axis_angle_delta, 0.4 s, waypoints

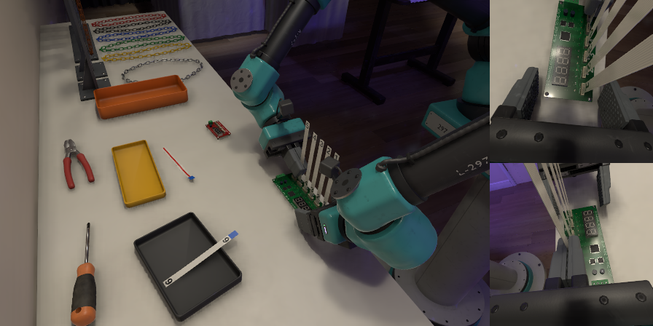R 642 -64 50, -13 90 -41, 99 14 -1, 0. L 642 39 24, 11 -78 -62, -99 -14 -1, 74. Camera 912 395 517, -23 -72 -66, -95 30 1

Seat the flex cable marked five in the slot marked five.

right position: 0.0 0.2 -0.4
left position: 0.1 0.0 0.0; gripper: 4.1
